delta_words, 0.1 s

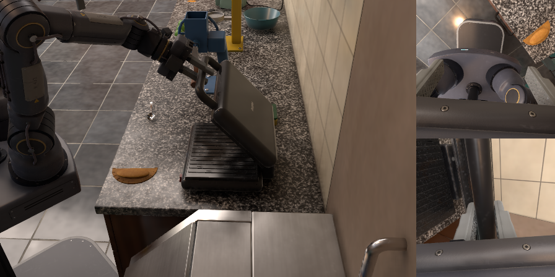R -22 546 1036, 83 55 -6, 55 -83 -4, 22. L -395 380 1194, 0 100 0, 65 0 -76, 110. Camera 844, -2 59 81, 100 3 0

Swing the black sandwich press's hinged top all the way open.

R right 47 up 31 near 4 tipright 2 close 6 L right 0
